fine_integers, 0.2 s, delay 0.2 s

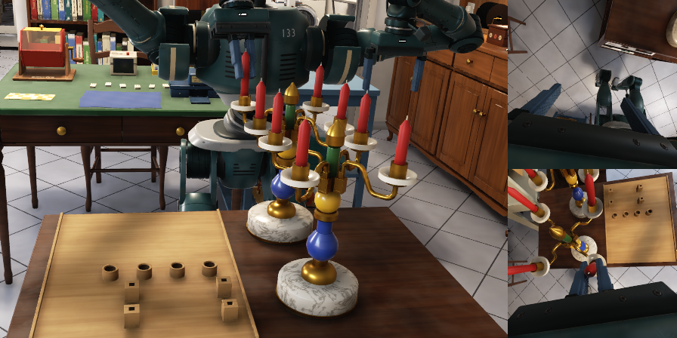R 413 -91 307, 45 10 -89, 18 -98 -2, 15. L 260 282 252, 0 0 -100, 0 -100 0, 110. Base. Camera 1520 -290 543, -91 19 -36, 18 98 7
41308,-9085,30650,-29816,-2633,-7165,1481,25968,28218,25248,31411,14,1,11000,0,0,0

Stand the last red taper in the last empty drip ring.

41308,-9083,30382,-29828,-2620,-7153,0,25942,28212,25224,31411,14,1,11000,16,-5,0
